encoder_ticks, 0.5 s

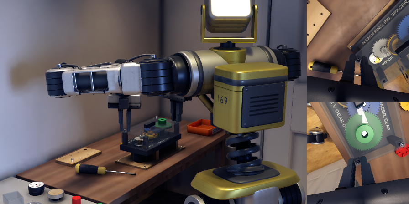R joints 82 25 -86 96 -98 91 143, 439 -65 127, 0 0 -100, 95 31 0, 13. L joints 80 43 -85 109 -98 91 -143, 413 155 126, 0 0 -100, -49 -87 0, 13. Torso joints 379. Base. Camera -1038 776 600, 87 -44 -24, -45 -89 0
2977,2335,1066,3144,938,3081,3671,13,2960,2535,1078,3293,938,3080,422,13,379,0,0,2048

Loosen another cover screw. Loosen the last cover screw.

2974,2335,1069,3144,936,3083,3718,0,2959,2535,1079,3293,937,3080,376,0,379,0,0,2048
